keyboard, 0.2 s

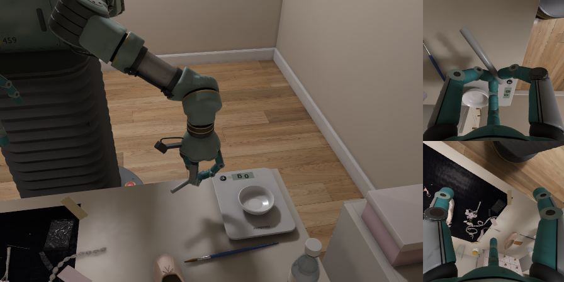R -444 487 645, 0 100 0, 98 0 19, 142, tips 0 -82 147, 71 41 147, -71 41 147. L -11 677 677, 0 100 0, -68 0 73, 6, tips 0 17 133, 7 -5 133, -7 -4 133. Camera 761, 2 64 77, 100 -3 0

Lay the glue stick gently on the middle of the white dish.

L> d46 s2 q3 x6
